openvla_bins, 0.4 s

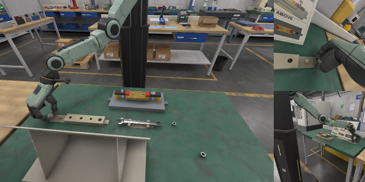R -434 119 636, 0 78 62, -57 51 -64, 18, tips 20 36 149, 30 74 150, 8 71 150, -13 49 74. Base. Camera 1367, 0 -78 -62

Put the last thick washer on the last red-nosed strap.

133 115 120 128 126 126 7 128 128 128 128 128 128 128 128 128 128 128 127 128 128 128
